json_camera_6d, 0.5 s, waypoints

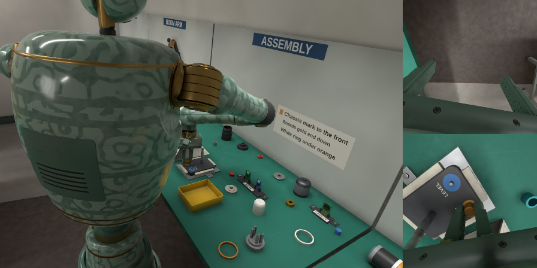R -62 116 1092, -7 90 44, -98 2 -19, 17. L -558 -123 1167, -8 90 44, -98 0 -19, 110. Base. Camera 623, 8 -90 -44
{"right": {"position": [-0.062, 0.116, 1.092], "rotation": [0.177, 0.444, -0.878, -0.982, 0.018, -0.188], "gripper": 0.017}, "left": {"position": [-0.558, -0.123, 1.167], "rotation": [0.174, 0.445, -0.878, -0.981, 0.004, -0.193], "gripper": 0.110}, "base": [0.000, 0.000, 0.000]}

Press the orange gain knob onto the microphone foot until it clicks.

{"right": {"position": [-0.060, 0.098, 1.086], "rotation": [0.171, 0.446, -0.879, -0.983, 0.012, -0.185], "gripper": 0.042}, "left": {"position": [-0.558, -0.123, 1.167], "rotation": [0.175, 0.446, -0.878, -0.981, 0.004, -0.193], "gripper": 0.110}, "base": [0.000, 0.000, 0.000]}
